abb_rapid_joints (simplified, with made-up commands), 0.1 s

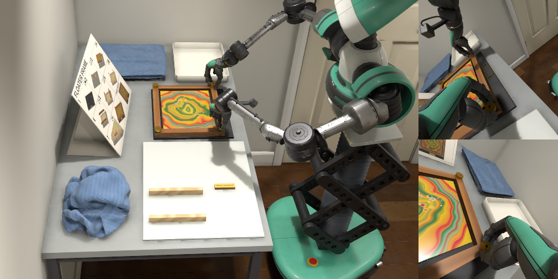R joints 72 75 -84 114 39 -79 98, 481 -380 49, 0 1 -100, 65 -76 -1, 17, tips 15 30 124, 25 61 125, 6 63 126, -10 41 58, -22 40 52. L joints 76 18 -82 79 92 -58 -41, 484 -86 49, 0 1 -100, 6 100 1, 17, tips 15 -30 124, 23 -62 125, 6 -63 125, -10 -41 57, -21 -41 52. Torso joints 236. Base. Camera 820 1509 1300, -14 -76 -63, -99 12 7
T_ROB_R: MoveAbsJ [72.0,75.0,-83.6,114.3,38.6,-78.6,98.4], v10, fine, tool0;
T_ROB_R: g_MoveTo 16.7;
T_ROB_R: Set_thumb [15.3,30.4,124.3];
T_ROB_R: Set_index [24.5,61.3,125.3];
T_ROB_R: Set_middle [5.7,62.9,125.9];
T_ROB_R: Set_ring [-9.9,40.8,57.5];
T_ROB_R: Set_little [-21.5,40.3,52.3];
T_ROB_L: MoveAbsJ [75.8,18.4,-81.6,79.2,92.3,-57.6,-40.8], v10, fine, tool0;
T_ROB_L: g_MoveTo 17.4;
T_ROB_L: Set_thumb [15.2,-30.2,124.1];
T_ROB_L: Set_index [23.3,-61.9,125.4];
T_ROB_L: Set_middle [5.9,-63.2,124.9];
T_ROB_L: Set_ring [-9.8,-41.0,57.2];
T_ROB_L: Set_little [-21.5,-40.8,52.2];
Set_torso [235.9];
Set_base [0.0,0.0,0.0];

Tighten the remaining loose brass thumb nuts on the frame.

T_ROB_R: MoveAbsJ [73.1,67.7,-82.8,108.6,42.4,-93.1,113.5], v300, fine, tool0;
T_ROB_R: g_MoveTo 1.9;
T_ROB_R: Set_thumb [16.3,39.4,122.3];
T_ROB_R: Set_index [23.5,56.3,124.3];
T_ROB_R: Set_middle [5.7,56.9,123.9];
T_ROB_R: Set_ring [-9.9,41.4,56.2];
T_ROB_R: Set_little [-21.5,41.1,51.7];
T_ROB_L: MoveAbsJ [76.0,11.0,-78.6,65.6,101.8,-71.0,-68.1], v600, fine, tool0;
T_ROB_L: g_MoveTo 2.5;
T_ROB_L: Set_thumb [14.2,-39.2,122.1];
T_ROB_L: Set_index [23.3,-55.9,124.4];
T_ROB_L: Set_middle [6.0,-58.2,123.9];
T_ROB_L: Set_ring [-9.8,-42.0,57.2];
T_ROB_L: Set_little [-21.4,-41.4,50.9];
Set_base [0.1,0.0,0.0];
